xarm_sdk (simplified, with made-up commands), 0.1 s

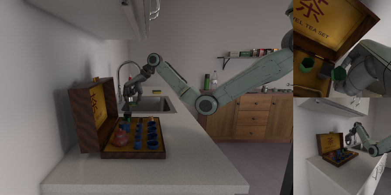R 732 -256 131, 1 0 -100, 98 -20 1, 22, tips 19 28 149, 20 84 150, 8 55 75, -13 52 67. Base. Camera 628 582 354, 3 -97 -23, -100 -3 0
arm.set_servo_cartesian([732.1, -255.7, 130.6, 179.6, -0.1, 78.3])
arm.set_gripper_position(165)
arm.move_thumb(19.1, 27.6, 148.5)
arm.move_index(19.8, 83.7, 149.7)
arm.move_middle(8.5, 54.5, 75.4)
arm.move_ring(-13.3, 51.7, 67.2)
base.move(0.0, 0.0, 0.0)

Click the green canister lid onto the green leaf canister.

arm.set_servo_cartesian([734.7, -209.4, 144.8, 180.3, -0.5, 70.0])
arm.set_gripper_position(54)
arm.move_thumb(20.5, 46.3, 144.4)
arm.move_index(21.9, 65.8, 145.5)
arm.move_middle(8.5, 54.5, 75.3)
arm.move_ring(-13.3, 51.7, 67.1)
